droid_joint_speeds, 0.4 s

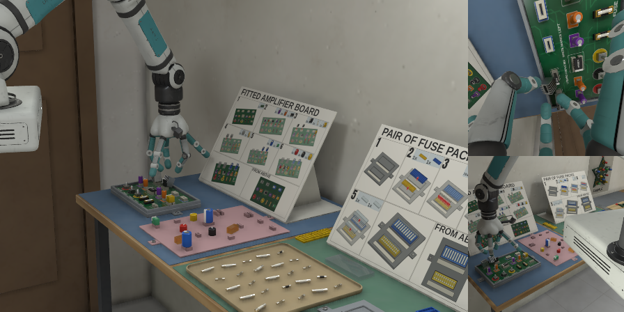R joints -40 51 93 0 35 -91, 493 368 70, 0 0 -100, -66 75 0, 36, tips 0 -26 147, 113 -36 129, 15 21 147, -15 21 146, -113 -37 129. Torso joints 761. Base. Camera 228 -1583 650, 21 94 -27, 98 -22 0

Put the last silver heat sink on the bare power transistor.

[-0.09, 0.07, -0.16, -0.30, 0.21, 1.30, 0.81, 0.000, 0.011, -0.005, -0.004, 0.001, 0.006, -0.007, -0.010, -0.005, 0.005, -0.007, -0.003, 0.005, 0.001, 0.005, 0.000, 0.000, 0.000, 0.000]
